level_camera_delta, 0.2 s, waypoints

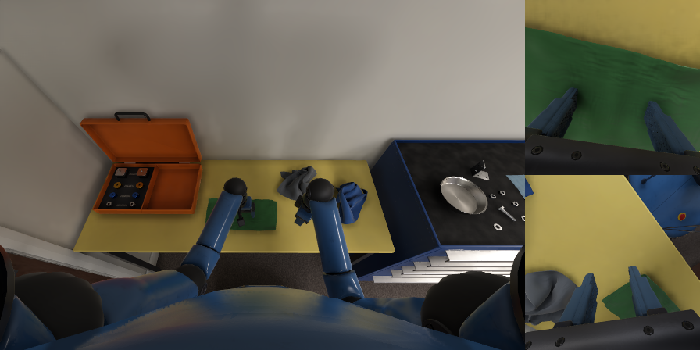R 148 775 310, -8 100 5, -54 0 -84, 44. L -92 873 362, 0 100 0, -100 0 0, 90. Base. Head 0 57. Camera 887, 0 84 54, 100 0 0

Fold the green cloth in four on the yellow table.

R500500500 L500502500500500500492 B500500500
